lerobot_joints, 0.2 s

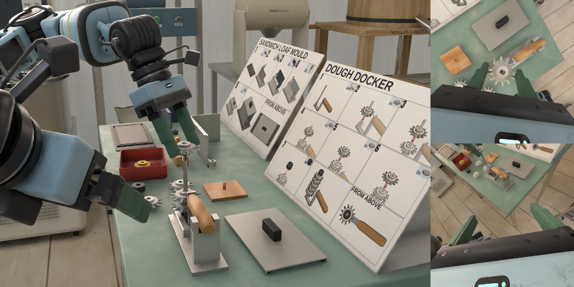R joints 101 35 -33 120 -89 88 10, 466 -85 235, 26 71 -65, 92 -38 -5, 110. L joints -15 119 58 111 -76 64 17, 539 287 159, 39 -23 -89, -49 -87 1, 55. Torso joints 345. Camera 589 -498 434, 1 94 -33, 100 -1 -1
{"right_j1.pos": 101.3, "right_j2.pos": 35.3, "right_j3.pos": -32.8, "right_j4.pos": 120.2, "right_j5.pos": -89.2, "right_j6.pos": 88.1, "right_j7.pos": 10.3, "right_grip.pos": 100, "left_j1.pos": -14.7, "left_j2.pos": 119.2, "left_j3.pos": 57.9, "left_j4.pos": 111.3, "left_j5.pos": -76.0, "left_j6.pos": 63.7, "left_j7.pos": 17.0, "left_grip.pos": 50, "t1.pos": 345.1}

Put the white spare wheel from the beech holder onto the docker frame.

{"right_j1.pos": 101.3, "right_j2.pos": 35.3, "right_j3.pos": -32.8, "right_j4.pos": 120.2, "right_j5.pos": -89.2, "right_j6.pos": 88.1, "right_j7.pos": 10.3, "right_grip.pos": 100, "left_j1.pos": -15.1, "left_j2.pos": 119.1, "left_j3.pos": 57.5, "left_j4.pos": 111.7, "left_j5.pos": -76.8, "left_j6.pos": 62.9, "left_j7.pos": 17.3, "left_grip.pos": 42, "t1.pos": 345.1}
